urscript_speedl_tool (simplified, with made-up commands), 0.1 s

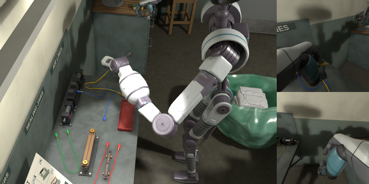R 90 1133 1991, -17 90 -41, -92 0 39, 11, tips 24 36 134, 26 81 135, 9 54 93. L -104 1259 1558, 11 89 44, 84 15 -52, 0, tips 25 -45 132, 27 -73 134, 9 -56 78. Base. Camera 1464, 4 68 73, 100 -5 0

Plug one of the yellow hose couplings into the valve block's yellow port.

right: speedl(in_tool([0.000, 0.000, 0.000, 0.00, 0.00, 0.00]), a=5)
right: rq_move(231)
right: set_thumb([0.000, 0.000, 0.000])
right: set_index([0.000, 0.000, 0.000])
right: set_middle([0.000, 0.000, 0.000])
left: speedl(in_tool([-0.051, -0.058, -0.024, 0.51, -0.26, -0.90]), a=5)
left: rq_move(255)
left: set_thumb([0.000, 0.000, 0.000])
left: set_index([0.000, 0.000, 0.000])
left: set_middle([0.000, 0.000, 0.000])
set_base([0.000, 0.000, 0.00])
